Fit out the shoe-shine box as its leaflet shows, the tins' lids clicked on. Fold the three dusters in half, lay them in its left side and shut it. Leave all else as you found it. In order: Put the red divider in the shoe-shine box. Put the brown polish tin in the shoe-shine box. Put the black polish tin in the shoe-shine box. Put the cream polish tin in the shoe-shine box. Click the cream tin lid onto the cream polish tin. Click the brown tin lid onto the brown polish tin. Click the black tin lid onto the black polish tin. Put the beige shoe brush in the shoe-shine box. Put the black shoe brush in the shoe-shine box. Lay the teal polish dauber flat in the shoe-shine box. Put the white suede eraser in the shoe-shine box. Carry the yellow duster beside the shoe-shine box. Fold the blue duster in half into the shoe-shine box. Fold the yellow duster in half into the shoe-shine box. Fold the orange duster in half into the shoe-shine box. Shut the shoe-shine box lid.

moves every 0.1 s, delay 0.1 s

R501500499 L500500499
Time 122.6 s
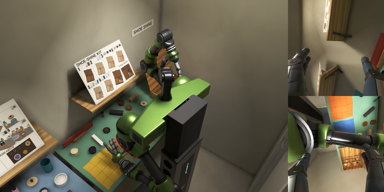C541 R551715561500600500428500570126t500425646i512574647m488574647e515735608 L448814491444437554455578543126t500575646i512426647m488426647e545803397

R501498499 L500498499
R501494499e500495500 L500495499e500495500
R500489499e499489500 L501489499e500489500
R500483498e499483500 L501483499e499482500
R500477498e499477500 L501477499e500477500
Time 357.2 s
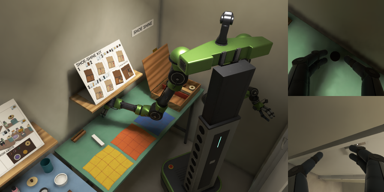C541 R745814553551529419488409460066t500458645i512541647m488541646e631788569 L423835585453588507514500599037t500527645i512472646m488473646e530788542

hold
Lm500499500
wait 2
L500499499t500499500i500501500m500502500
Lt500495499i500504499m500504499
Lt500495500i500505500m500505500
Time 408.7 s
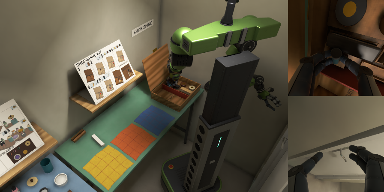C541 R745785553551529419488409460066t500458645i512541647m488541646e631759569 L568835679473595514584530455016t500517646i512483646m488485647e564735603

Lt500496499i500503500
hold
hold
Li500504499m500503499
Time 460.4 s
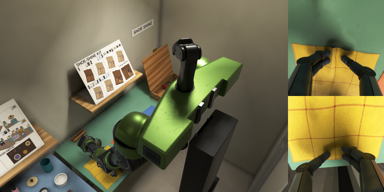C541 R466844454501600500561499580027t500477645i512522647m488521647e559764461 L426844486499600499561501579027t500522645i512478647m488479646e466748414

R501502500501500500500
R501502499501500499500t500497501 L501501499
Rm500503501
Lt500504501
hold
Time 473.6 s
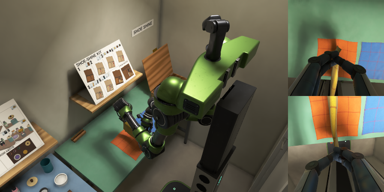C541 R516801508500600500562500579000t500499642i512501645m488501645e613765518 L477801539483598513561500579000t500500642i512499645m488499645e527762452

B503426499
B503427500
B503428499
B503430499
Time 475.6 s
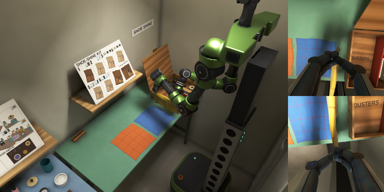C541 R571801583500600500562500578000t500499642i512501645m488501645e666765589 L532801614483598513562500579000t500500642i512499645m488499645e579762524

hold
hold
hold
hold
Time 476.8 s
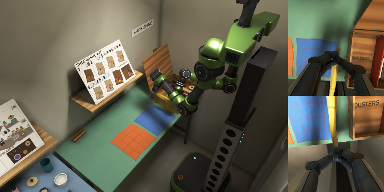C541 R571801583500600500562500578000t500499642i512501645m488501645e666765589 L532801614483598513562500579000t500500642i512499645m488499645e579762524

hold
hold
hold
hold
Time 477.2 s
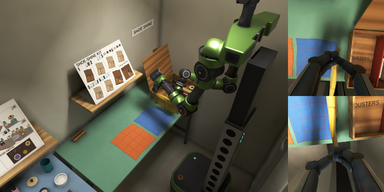C541 R571801583500600500562500578000t500499642i512501645m488501645e666765589 L532801614483598513562500579000t500500642i512499645m488499645e579762524

hold
hold
hold
R500499500
R499500504 L499499504501500501500
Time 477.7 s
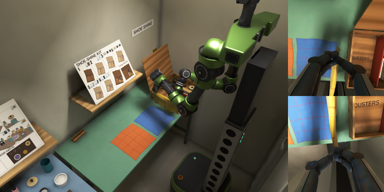C541 R571801583500600500562500578000t500499642i512501645m488501645e666765589 L532801614483598513562500579000t500500642i512499645m488499645e579762524

R497500509 L497500509502500502500
R496501516 L495500516502500503500
R494501522 L494501522503500504500
R495502526500499500500 L495501526504500504500
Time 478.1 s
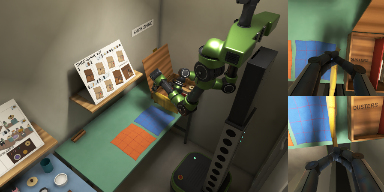C541 R569801588500600500562500578000t500499642i512501645m488501645e664765590 L530801619481597515562500579000t500500642i512499645m488499645e578761526

R496502527 L496503526504500504500
R500503527 L500504526503500504500
R503504526 L503505525503500504500
R507505525 L507505525503499503500
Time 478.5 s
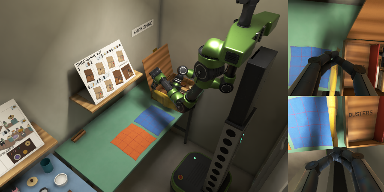C541 R568802597500600500561500579000t500499642i512501645m488501645e661765590 L529802628476596518562501579000t500500642i512499645m488499645e577759531

R510506523 L510506524
R513508523 L513507523502500502500
R515509522500500500500 L514509522
R515511521 L514510521
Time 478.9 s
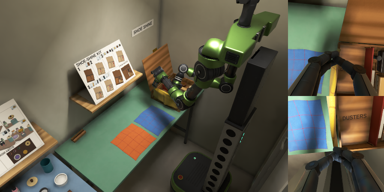C541 R572805605500600500561500579000t500499642i512501645m488501645e662765590 L532805636474595520561500579000t500500642i512499645m488499645e577758535

R515511520m500484491 L515511519
R515512519 L515511519501500501500
R515513519 L516513518t500487493i500512494m500512494
R514515517 L515515517
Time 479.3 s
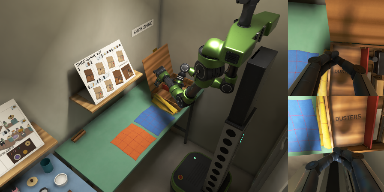C541 R576809612500600499561500579000t500500642i512501645m488501645e664765589 L537809643473594520561501579000t500500642i512499645m488499645e577756539

R513517516 L514517516502500500500
R512519514501500500500t500515491i500485492m500486492 L512519514t500491496i500508496m500509496
R511521513t500509495i500491495m500491495 L511521512t500496498i500504498m500505498
R510523511502500499500t500503498i500496498m500496498 L510521510502500499500t500500499i500501499m500501499
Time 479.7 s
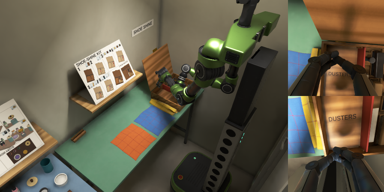C541 R581816618500600500561500579000t500499642i512501645m488501645e666765588 L541816649473594521561500579000t500501643i512498646m488498646e578755543

R510523510502500499500t500497501i500501500m500501500 L509522510t500503501i500499500m500499500
R510523510503500498500t500496502i500501501m500502501 L509523510502500498500i500499500m500499500
R510522511503500498500t500497501i500501500 L510522511502500498500
R510521512504500497500 L511521511503500498500
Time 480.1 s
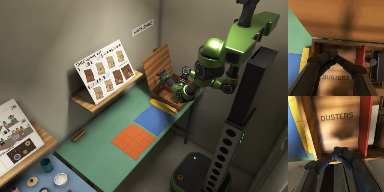C541 R584824622502600502561497579000t500496643i512503646m488504646e666765587 L544824653475594523561497579000t500503644i512496646m488496647e577753547

R510520512504500497500 L510520510504500498500
R507514508 L507513507t500501500
L503506503502500499500
hold
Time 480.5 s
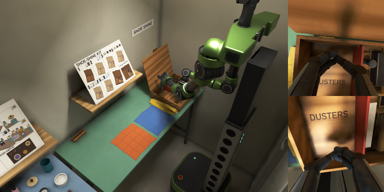C541 R586829626504600505561493579000t500496643i512503646m488504646e666765587 L547829656477594526561493579000t500503643i512496646m488496647e577751550

hold
hold
L501499499
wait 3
R500492497499500501500 L500492498499500500500
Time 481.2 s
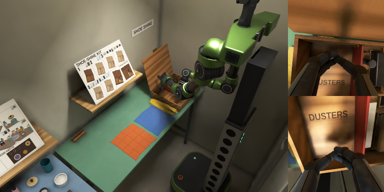C541 R586829626504600506561493579000t500496643i512503646m488504646e666765587 L547829656477594526561493579000t500503643i512496646m488496647e577751550

R499484495497500503500t500496501i500503501m500502500 L499484496497500501500t500503501i500498500m500498500
R496476490496500504500t500491502i500509501m500508501 L497476490495500501500t500510502i500491501m500491501
R493473483495500504500t500491502 L493473483493500501500i500492501m500492501
R488479474t500486501i500514500m500514500 L488479475493500499500t500515501i500486501m500485501
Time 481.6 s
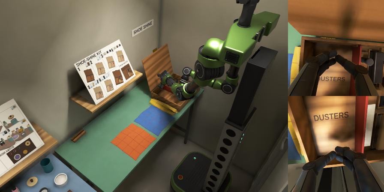C541 R585822622500600501561499579006t500488645i512511647m488510647e667765587 L546822653476595521561498579006t500512645i512489647m488489647e578752548

R484487468t500495501i500506500m500506500 L483486469494500498500t500505500i500495500m500495500
R480494465t500490500i500511500m500511500 L480494465496500496500t500510500i500490500m500490500
R478496464t500496500i500505500m500505500 L478496465497500496500t500504500i500496499m500496499
R478497464t500491500i500509500m500509500 L478497465497500497500t500509500i500490499m500490499
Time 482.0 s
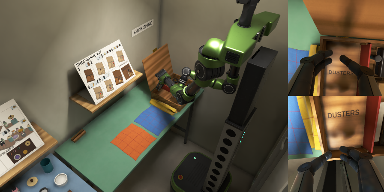C541 R579819612500600500561500579024t500478645i512520647m488520647e667765587 L540819643480596517561499579023t500521645i512481647m488481647e576755542

R478498464t500497500i500504500m500504500 L478498465497500497500t500503500i500496500m500496500
R479499464t500493500i500507500m500508500 L479499464497500497500t500508500i500491500m500492500
R479499464t500496500i500504500m500504500 L479499465497500497500t500504500i500496500m500496500
R480501464t500493500i500507500m500508500 L480501465497500497500t500508500i500492500m500492500
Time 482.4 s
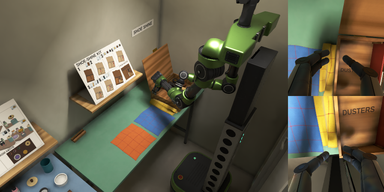C541 R572819600500600500561499579038t500472645i512527647m488527647e665765589 L533819631483598514561500579038t500528645i512473646m488474647e575757535

R482503465t500495500 L481502467497500496500t500505500i500495500
R487503475i500504500 L487503476m500496500
L493501487
hold
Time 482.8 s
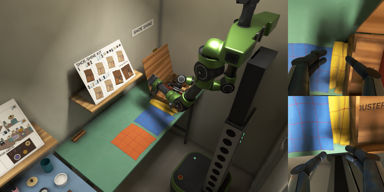C541 R566820591500600500561500579048t500467645i512532647m488532647e663765590 L528820622487598511561499579047t500533645i512469646m488468647e574758532

hold
hold
hold
hold
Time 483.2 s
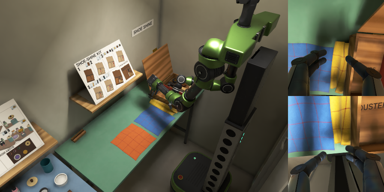C541 R567820591500600500561500579048t500467645i512532647m488532647e663765590 L528820622487598511561500579047t500533645i512468646m488468647e574758531

R494503487t500496500i500504500m500503500 L494503488499500499500t500503500i500496500m500497500
R488507476m500504500 L488506476497500497500t500504500m500496500
R483511467t500494500i500506500m500506500 L482510467496500496500t500506500i500494500m500494500
R481512465i500504500m500504500 L481511466496500496500t500504500i500496500m500496500
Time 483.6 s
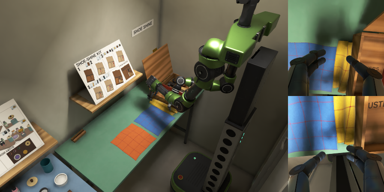C541 R563822585500600500561500579056t500463645i512536647m488536647e660765590 L524822616489599508561500579055t500536645i512465646m488465647e573759530

R480513466t500494500i500506500m500506500 L480512466497500496500t500506500i500494500m500494500
R480513467t500496500i500504500m500504500 L480513467497500496500t500504500i500496500m500496500
R479514468t500495500i500505500m500505500 L480515468496500496500t500505500i500495500m500495500
R480515469i500504500 L480516470496500496500i500496500m500496500
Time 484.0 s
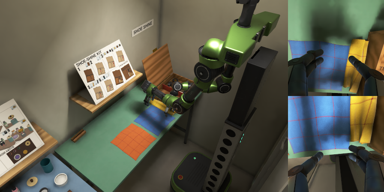C541 R556827574500600500561499579066t500458645i512541647m488541647e653764589 L518826605494600505561500579066t500542645i512459646m488460647e570759527

R480516472t500497500i500504500m500504500 L481516473496500496500t500504500i500496500m500496500
R482516475t500497500i500503500 L482516477497500496500t500503500i500496500m500496500
R486514480 L486514482497500497500
R490510486 L490511486498500498500
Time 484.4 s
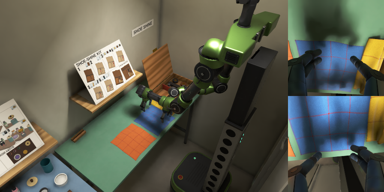C541 R550832565500600500561499579074t500454645i512545647m488545647e646763588 L511832596499600501562500579074t500546645i512455647m488455647e566757527

R494505492 L495506492t500501500
hold
R501500499 L501500499
hold
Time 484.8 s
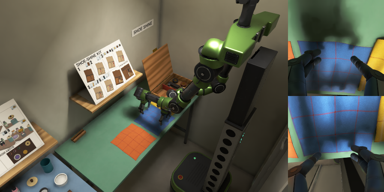C541 R548834563500600500561500579074t500454645i512545647m488545647e644763587 L510834594500600500562500579075t500546645i512454646m488455647e564757527

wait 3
R501500500
hold
hold
R500507503501501500500 L499506501499500501500
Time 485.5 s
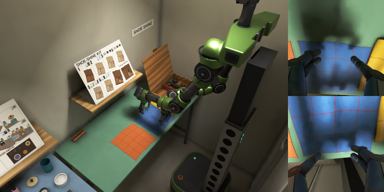C541 R548834563500600500561500579074t500454645i512545647m488545647e644763587 L510834594500600500562500579075t500546645i512454646m488455647e564757527

R499514504502501499500 L497513502498500501500
R499519504 L497519503
R499519502 L499519502
R501517501 L500516501
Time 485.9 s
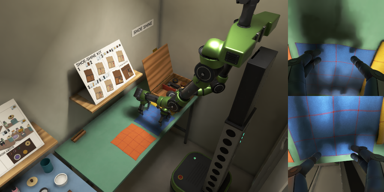C541 R548839564501600502562498578074t500454645i512545647m488545647e642762587 L509839595499600498561502579075t500546645i512454646m488455647e561755530

R502513500 L501512500
R502509500 L501508500
R501506499 L502505499
L502504499
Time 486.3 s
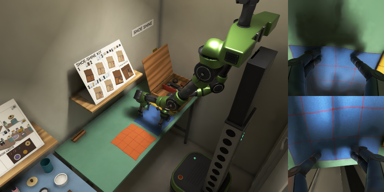C541 R548843564501600502562498579074t500454645i512545647m488545647e641762587 L509843595499600498562502579075t500546645i512454646m488455647e560754531

R500502500
R501501500 L501502500
hold
hold
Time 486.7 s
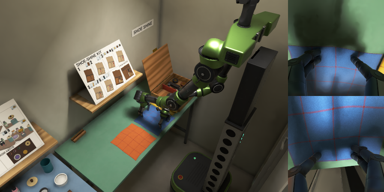C541 R548844564501600502562498579074t500454645i512545647m488545647e640762587 L509844595499600499562502579075t500546645i512454646m488455647e560754531

R501501500
Rt500499501m500501500
hold
Lt500501501
hold
Rt500502500i500498500m500499500 Lt500497500i500502500m500501500
Rt500506500i500495500m500495500 Lt500493500i500505500m500504500
Rt500511499i500492500m500492500 Lt500489499i500508500m500508500
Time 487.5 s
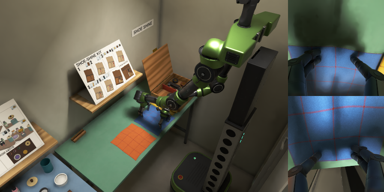C541 R548844564500600501562499578072t500455646i512543647m488545647e640762587 L509844595500600499562501579073t500545646i512455646m488456647e560754532

Rt500512499i500492500m500491500 Lt500488499i500508500m500508500
Rt500513498i500491499m500490499 Lt500487498i500509499m500509499
Rt500509499i500493499 Lt500491499i500508499m500507499
Rm500492499 L501500499t500495500i500507500
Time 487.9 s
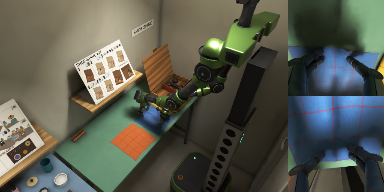C541 R548844564501600502562498578051t500467644i512534646m488538646e640762587 L509844595499600498562502579051t500532644i512463646m488465646e560754532

Ri500497500m500493500 Lm500504500
hold
Li500503500
Rt500500501i500500501m500498500 Lt500500501i500502500m500499500
Rt500496501i500504500m500501500 Lt500504500i500498500m500496500
Rt500492501i500508500m500505500 Lt500508501i500495501m500493501
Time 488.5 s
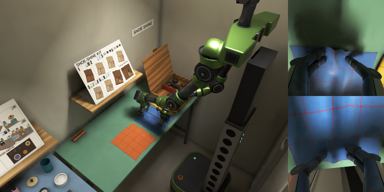C541 R548844564501600502562498579047t500469645i512531646m488534646e640762587 L509844595499600498562502579048t500532645i512467646m488468646e560754531

Rt500490501i500509500m500506500 Lt500509500i500493500m500492500
Rt500489500m500507500 Lt500510501i500493500
Rt500491500m500506500 Lt500509500i500493500m500497500
Rt500492500 Li500495500
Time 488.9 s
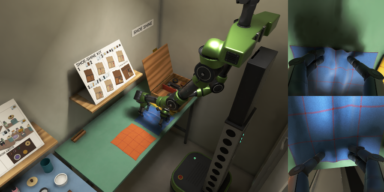C541 R548844564501600502562498578061t500461645i512539646m488539646e640762587 L509844595499600498562502579061t500538645i512461646m488460646e560754531

Lt500507500i500498500
Rt500502500i500498500m500499500 Lt500498500i500502500m500502500
Rt500508500i500495500m500494500 Lt500491500i500506500m500506500
Rt500513499i500491499m500490500 Lt500485498i500511499m500510499
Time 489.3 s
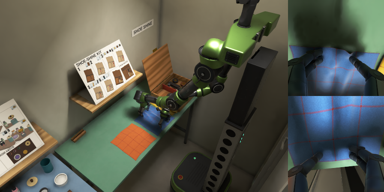C541 R548844564501600502562498578065t500458645i512539646m488541646e640762587 L509844595499600499562502579065t500542645i512459646m488460647e560754531

Rt500514498i500490499m500489499 Lt500483498i500512499m500511499
Rt500512498i500491499m500489499 Lt500486498i500511499m500510499
Rt500507499 Lt500493499
Rt500503500 Lt500498501
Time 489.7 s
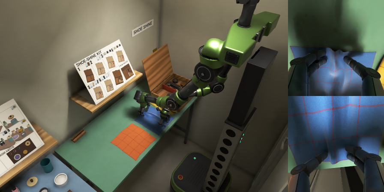C541 R548844564501600502562498578040t500473643i512529645m488532646e640762587 L509844595499600498561502579037t500524643i512470646m488472646e560754531

Rt500498501i500500501m500497500 Lt500503501i500502500m500499500
Rt500493502i500505501m500502501 Lt500508502i500497501m500494501
Rt500490502i500507501m500505501 Lt500511502i500494501m500492501
Rt500491502i500507501m500505501 Lt500510501i500493501m500493501
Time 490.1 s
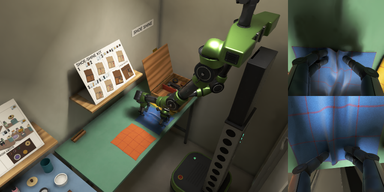C541 R548844564501600502562498579041t500471644i512529646m488530646e640762587 L509844595499600498561502579040t500528645i512471646m488471646e560754531

Rt500491501m500506501 Lt500508501i500493501
Lt500507500i500495500
Rt500493500m500504500 Li500495500
Rt500496501i500499500m500502501 Lt500501500i500499500m500501500
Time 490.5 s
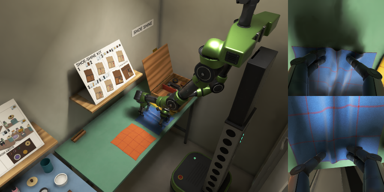C541 R548844564501600502562498578053t500464645i512534647m488534647e640762587 L509844595499600498562502579054t500536645i512465646m488466647e560754531

Rt500499500m500501500 Lt500494500i500504500m500504500
Rt500505499i500496499m500496499 Lt500488498i500509499m500507499
Rt500511498i500493499m500492499 Lt500483497i500513498m500511498
Rt500516497i500489498m500489498 Lm500510498
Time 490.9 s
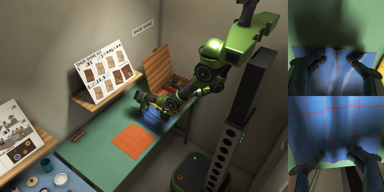C541 R548844564501600502562498578051t500465645i512532646m488533646e640762587 L509844595499600498562502579043t500529644i512468646m488470646e560754531

Rt500518495i500486497m500485497 Lt500494499i500508499m500506499
Rt500511498i500490498m500488498 Lt500499501i500504500m500503500
Rt500504500i500495500m500493500 Lt500501502i500502501m500501501
Rt500499502i500499501m500498501 Lt500502502i500500501m500500501
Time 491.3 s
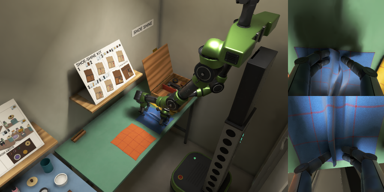C541 R548844564501600502562498578020t500483641i512519644m488520644e640762587 L509844595499600498562502579026t500521643i512478645m488478645e560754531

Rt500498502
Rt500497502i500501501m500501501 Li500500501
hold
Rt500498501i500501501m500501501
Rt500498501i500501501m500502501 Lt500502500m500499500
Rt500494501i500504501m500505501 Lt500504501i500497501m500497501
Rt500491501i500508501m500509501 Lt500507501i500494501m500494501
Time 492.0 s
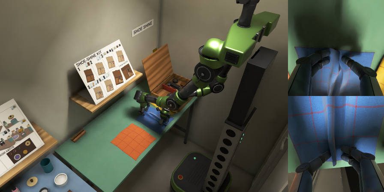C541 R548844564501600502562498578027t500477644i512521646m488521646e640762587 L509844595499600498561502579030t500524645i512477646m488476646e560754531

Rt500491501i500509501m500510501 Lt500507501i500493501m500494501
Rt500492501i500509501m500509501 Lt500507500i500492500
Rt500493501i500507500m500508501 Lt500506500i500493500
Rt500494501i500506500 Lt500505500i500494500
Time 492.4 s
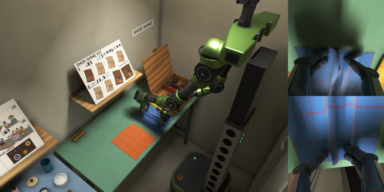C541 R548844564501600502562498578041t500471645i512529647m488528646e640762587 L509844595499600498562502579041t500530645i512472646m488472647e560754531

Rt500495501m500505501 Lt500504501m500498500
Rt500502500i500498500m500499500 Lt500498500i500501500m500502500
Rt500509498i500491499m500493499 Lt500491498i500507499m500507498
Rt500516495i500485497m500487497 Lt500485496i500512498m500512497
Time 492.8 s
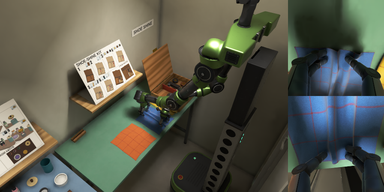C541 R548844564501600502562498578041t500472645i512529646m488530646e640762587 L509844595499600498562502579040t500529645i512471646m488473646e560754531

Rt500518494i500485496m500484496 Lt500483495i500514497m500513497
Rt500510498i500491498m500488498 Lt500491498i500510498m500508499
Rt500502501i500497500m500496500 Lt500498501i500505500
Rt500498503i500500502 Li500501501m500500501
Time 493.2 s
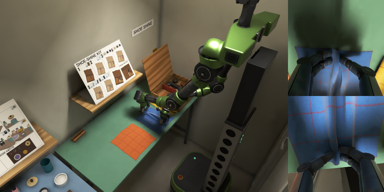C541 R548844564501600502562498578012t500486642i512516644m488516644e640762587 L509844595499600498562502579014t500516642i512483644m488485644e560754531

Rt500495503i500503502m500503502 Lt500504502i500498501m500497501
Rt500491503i500506502m500507502 Lt500507503i500494502m500493502
Rt500489502i500508501m500509502 Lt500510503i500492502m500491502
Rt500490502i500507501m500508501 Lt500508502i500493502m500492502
Rt500491502m500507501 Lt500507501i500494501m500495501
